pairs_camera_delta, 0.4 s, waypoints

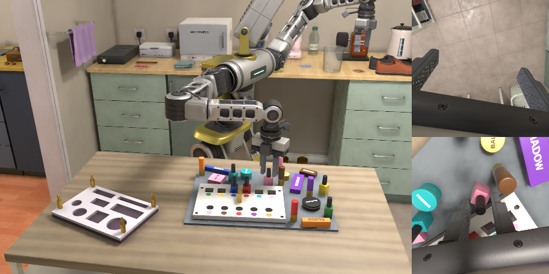R 205 112 1368, 2 91 41, 86 20 -47, 29. L 668 -388 1801, 2 91 42, 61 -34 71, 110. Base. Camera 738, -2 -91 -42

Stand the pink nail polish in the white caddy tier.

R: position x=+0 y=+0 z=+0 rotation rx=+0.3 ry=+0.5 rz=-0.3 grip=-19 | L: position x=+0 y=+0 z=+0 | base forward=+0 left=+0 turn_left=+0.0
